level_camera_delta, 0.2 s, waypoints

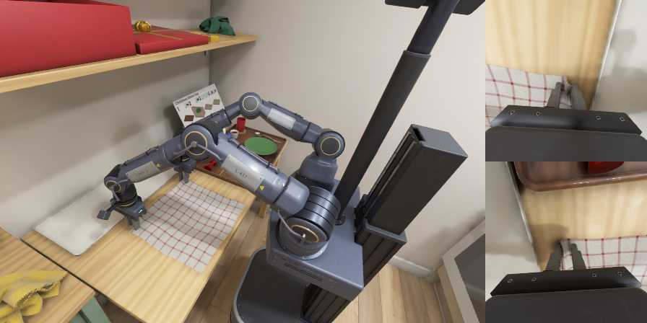R -199 699 781, 1 100 -1, 91 -1 -42, 19. L -324 699 512, 1 100 -1, -91 1 42, 19. Base. Camera 1472, 6 58 81, 99 -11 0

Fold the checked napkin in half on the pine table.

R503502499500500500487 L504504498500500499489 B500500500
